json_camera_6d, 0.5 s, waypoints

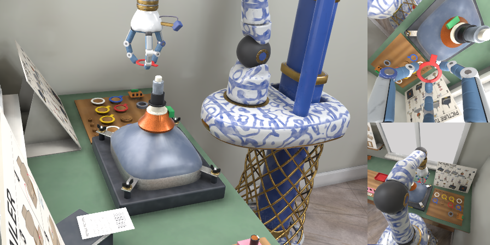R -111 -180 1229, -8 89 46, -73 26 -64, 48, tips 0 -31 147, 29 17 146, -28 16 146. Base. Camera 711, 8 -89 -46
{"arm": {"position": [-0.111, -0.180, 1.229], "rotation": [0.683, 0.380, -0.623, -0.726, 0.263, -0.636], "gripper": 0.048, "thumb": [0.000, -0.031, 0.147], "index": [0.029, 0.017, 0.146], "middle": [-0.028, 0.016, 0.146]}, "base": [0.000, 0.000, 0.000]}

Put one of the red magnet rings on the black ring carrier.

{"arm": {"position": [-0.082, -0.174, 1.156], "rotation": [0.368, 0.447, -0.815, -0.927, 0.106, -0.360], "gripper": 0.034, "thumb": [0.000, -0.026, 0.145], "index": [0.023, 0.013, 0.145], "middle": [-0.022, 0.013, 0.144]}, "base": [0.000, 0.000, 0.000]}
